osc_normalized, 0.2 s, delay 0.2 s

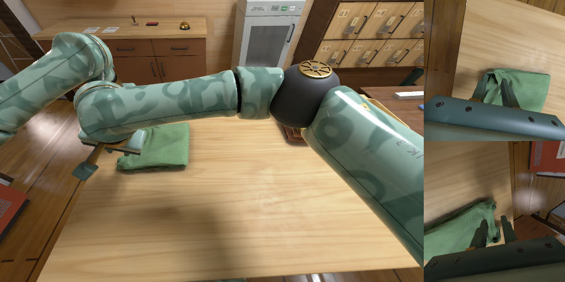R 458 248 85, 28 43 -86, -5 90 44, 29. L 586 256 85, 21 1 -98, 6 -100 0, 29. Base. Head 0 50. Camera 212 1 417, 64 0 -77, 0 -100 0

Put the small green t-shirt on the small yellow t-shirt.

[0.020, -0.164, -0.011, -0.135, 0.044, -0.003, 0.34, 0.025, -0.175, -0.010, 0.000, 0.068, -0.005, 0.41, 0.000, 0.000, 0.000, 0.000, 0.000]
